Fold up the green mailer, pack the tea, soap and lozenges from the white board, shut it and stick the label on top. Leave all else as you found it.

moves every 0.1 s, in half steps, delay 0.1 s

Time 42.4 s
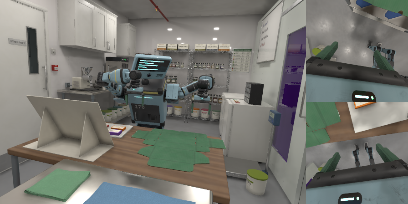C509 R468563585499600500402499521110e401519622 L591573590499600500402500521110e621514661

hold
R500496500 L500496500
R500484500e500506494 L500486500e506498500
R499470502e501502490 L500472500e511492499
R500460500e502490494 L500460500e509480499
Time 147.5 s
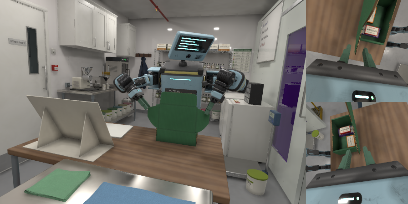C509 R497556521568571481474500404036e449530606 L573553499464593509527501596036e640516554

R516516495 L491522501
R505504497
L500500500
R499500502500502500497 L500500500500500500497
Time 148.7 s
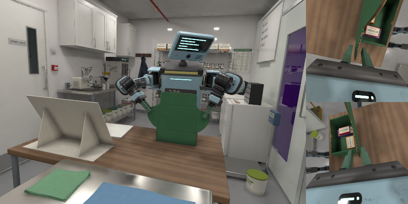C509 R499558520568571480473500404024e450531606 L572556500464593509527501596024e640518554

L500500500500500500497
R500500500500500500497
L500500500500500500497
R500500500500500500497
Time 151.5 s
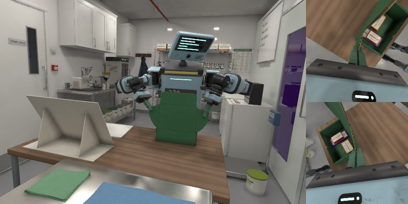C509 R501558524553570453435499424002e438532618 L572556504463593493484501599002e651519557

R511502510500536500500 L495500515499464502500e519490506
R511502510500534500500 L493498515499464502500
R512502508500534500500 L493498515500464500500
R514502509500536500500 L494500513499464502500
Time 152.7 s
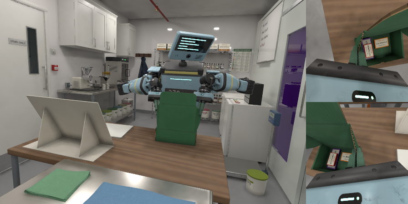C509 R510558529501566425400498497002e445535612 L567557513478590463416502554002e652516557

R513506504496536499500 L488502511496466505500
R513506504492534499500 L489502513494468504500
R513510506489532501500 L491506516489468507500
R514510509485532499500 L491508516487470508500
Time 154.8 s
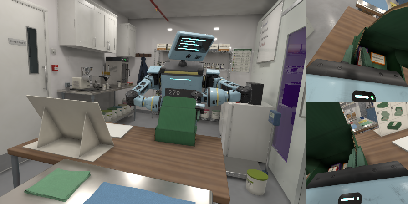C509 R517570539467515407406506535002e461552607 L566567526481551416402494519025e652530559

L505482529501496498500
L509466551e485486493
Re501494496 L509462543504504493500
L512466523508514488500
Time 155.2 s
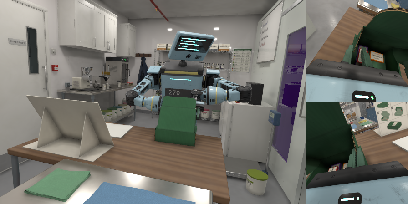C509 R517570539467515407406506535002e461552607 L567563533482552417402495518025e652527558

L513466504511522485500
R500500500 L516466497512528483500
L516464495514530483500
L516466495514530483500
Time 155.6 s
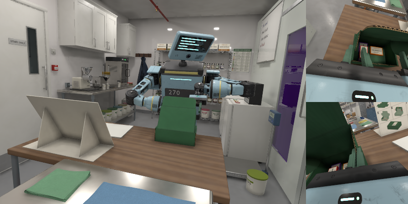C509 R517570539467515407406506535002e461551606 L570555534475561425406505535025e661518561

L516464495514530483500
L517464493514530483500
L511468493514528483500
L504470493512528483540
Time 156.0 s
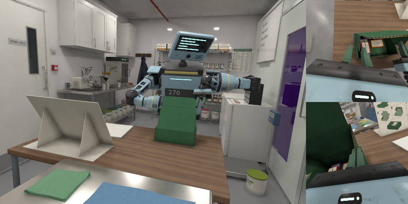C509 R517570539467515407406506535002e461551606 L574547533468572438418512556025e669511566

L498472493512530481540
L492474491514530482540
L484474491514530483538
L480476491514530483500e469472486
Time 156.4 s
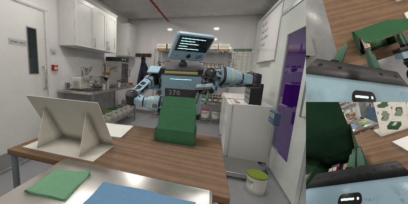C509 R517570539467515407406506535002e461551606 L573541531467582453434516574070e667506565

L473480491512530481500
L470482490512528483500
L466482489512528483500
L466482489514530483500
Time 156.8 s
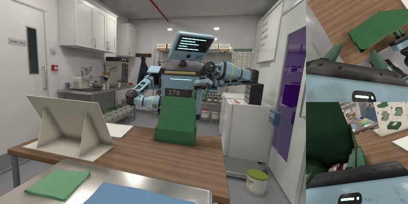C509 R517570539467515407406506535002e461551606 L567537530469590469455515588086e657501561

L468480490514530483500
L468480488512528481500
L468482490512528481500
L467486491512530483500
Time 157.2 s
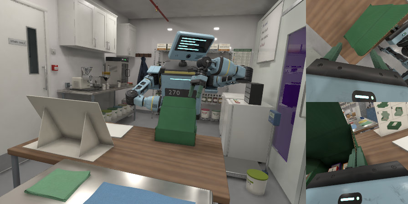C509 R517570539467515407406506535002e461551606 L560532527477596485478510597086e642497556

L467490491512528483500
L463494490512528483500
L444506490512528483500
L428516489512528483500e382496502
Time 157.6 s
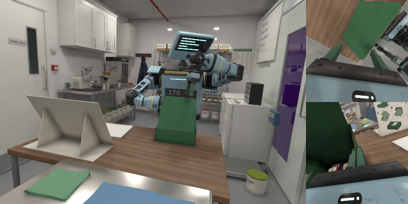C509 R517570539467515407406506535002e461551606 L552530525488599498501502600086e624495554

L421526491511528485500e373500509
L426530495509524486500
L451538507506516489500
L479540519502508494500
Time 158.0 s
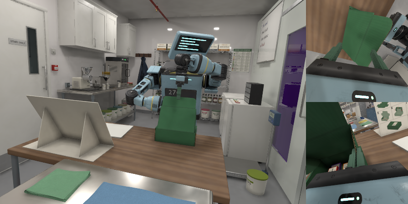C509 R517570539467515407406506534002e461551606 L535536525500600508520492598086e600497557

L500542527
L508544534
L507550530
L504556520
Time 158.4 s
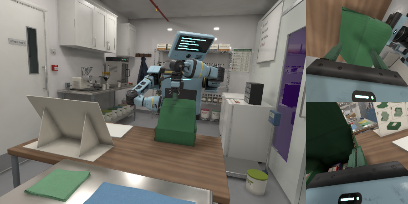C509 R517570539466514407406506535002e461551607 L535545531502600509521491597086e605502555

L500558506e510522495
L499558496
L498540493
hold
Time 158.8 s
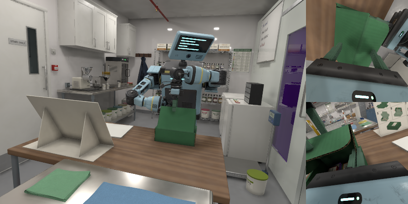C509 R517570539466514407406506535002e461551607 L535556531502600509521491597086e606507554

hold
hold
R500498500500500500490 L503494503498502499500
R500498500500500500524 L504486506498504499500
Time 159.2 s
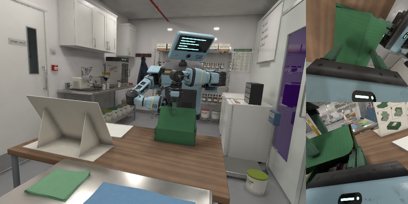C509 R517570539466515407406506535002e461551607 L535557532502600509522491597086e606506554

L506482506498504499500
R501502504 L504482506500504500500
R505496529499496502500 L503488503
R508490553501492503500
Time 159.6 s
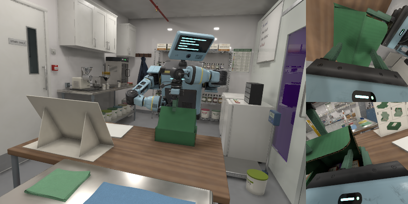C509 R517569540467514407406506535026e460551607 L536552533502600509525491596086e607505554

R498492546510488501500
R484496522521486500500e457474516 L500502500
R473496506527482500500e445458520 L501508504
R468498500532480500500 L501514509
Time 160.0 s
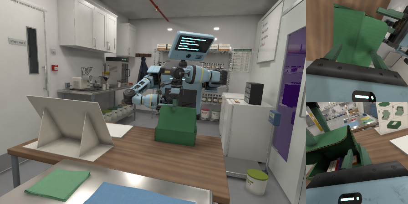C509 R516568548476524406403502526026e451547611 L536553533503600509525491596086e607505554

R465498499532480498500 L503514509
R462498500532480498500 L503514511
R462496500532480500500 L503516511
R464496501532480500500e449442540 L503516511
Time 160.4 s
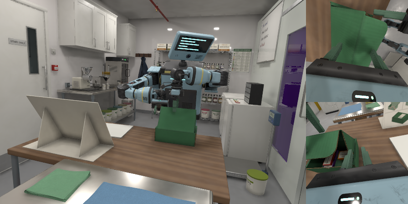C509 R508567548490546412401499511026e438537620 L537556536503600509525491596086e609507554

R464498501532480498500e455442540
R465498499530480497540e465450537
R470500496529478501540
R475502492527474502540
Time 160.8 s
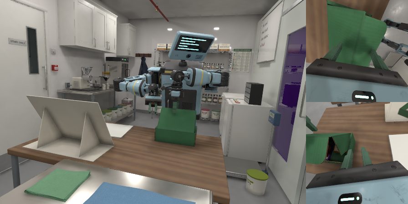C509 R500567548503565424400499495033e430526627 L537557537503600509525491596086e610507554

R483502493520470504540
R487502494515468507540
R490504492513466506540
R490504491513466506526
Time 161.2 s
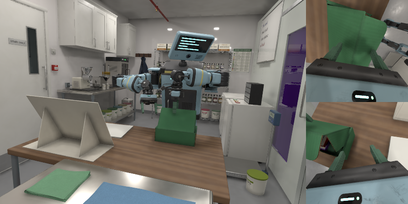C509 R497567547516576437404497472091e428520631 L537557537503600509525491596086e610507554

R491504489512466508500
R493506489514466509500
R493506489514466509500
R493506489514466509500e511486480
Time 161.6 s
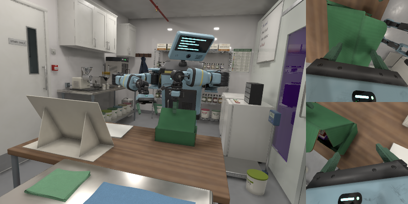C509 R495568544526583450414496448110e429518629 L537557537503600509525491596086e610507554

R493506489512466508500e514488477
R494506487512466508500
R495506488512466508500
R497506489513466506500
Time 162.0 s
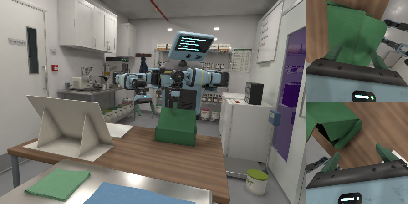C509 R493570542532588466431497428110e433516623 L537557537503600509525491596086e610507554

R499506483510464503500
R501508477504464501500
R505510472501464498500
R508510469499464496500
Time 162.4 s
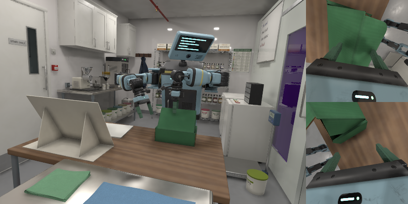C509 R493571538538591481453501412110e438518616 L537557537503600509525491596086e610507554

R510510470497464495500
R512508468497464495500
R514510469497464495500e545508458
R514512469497464495500
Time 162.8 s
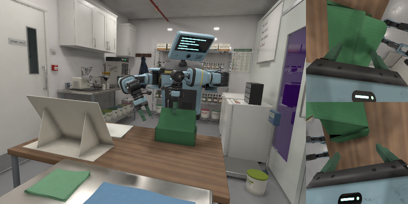C509 R496573531545589492479502402110e447522607 L537557537503600509525491596086e610507554

R514512471497464495500
R514514475497464495500
R518522478499470497500
R522530484498480499500
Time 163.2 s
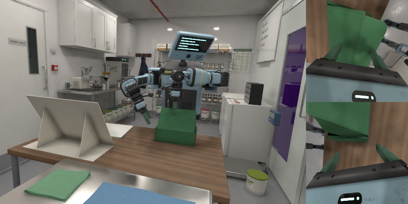C509 R499576525550587503506500400110e460525598 L537557537503600509525491596086e610507554

R528544492498490499500
R532556500
R532560504
R532552506 L500502500
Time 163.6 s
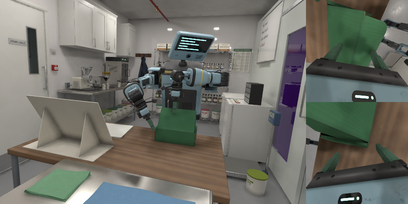C509 R505586524550587507513500401110e466531596 L537557537503600509525491596086e610507554

R524532518e484512510 L499508502507500498500
R514512530e465500518 L501516503516500497500
R503500522 L501520504518500495500
L501520504514500496493
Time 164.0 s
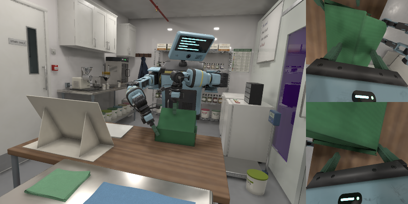C509 R509592528549587506513499401110e461532599 L537559537504599517524483595086e607510554

L499522502496500501500
R501500503 L500522500477500507487
L500520500470500509500e537488495
L499516496468500508492
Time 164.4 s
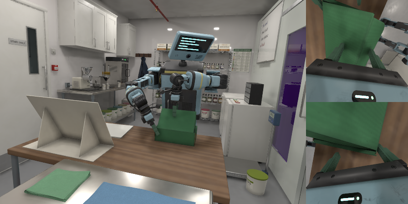C509 R509592529550587506513499401110e461532599 L537563538502599510525490596073e611510553

L499514491468500508500
L498514493470500507494
L499512491475500507500
L496510492479500506500
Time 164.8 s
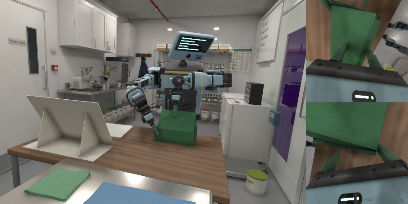C509 R509592529550587506513499401110e461532599 L537565537497599488525513596060e616508553

hold
L499504496496500501500
hold
hold
